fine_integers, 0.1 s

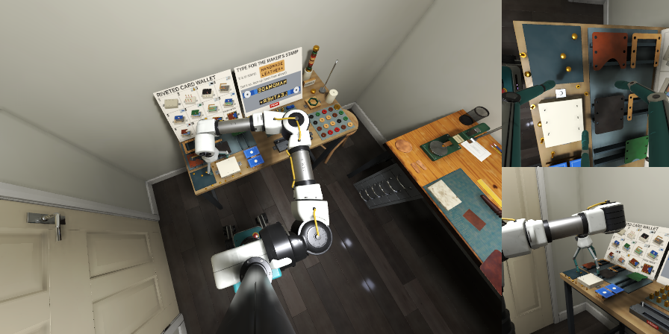R 538 57 55, 20 2 -98, 87 -46 17, 135, tips 0 -75 200, 63 37 199, -64 36 200. Camera 107 -21 968, 34 -11 -93, -30 -95 0
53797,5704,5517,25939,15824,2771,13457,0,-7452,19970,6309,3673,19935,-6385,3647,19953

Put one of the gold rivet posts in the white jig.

53841,5663,5045,25423,15507,4261,11416,0,-6359,19971,5212,3024,19935,-5333,3046,19953
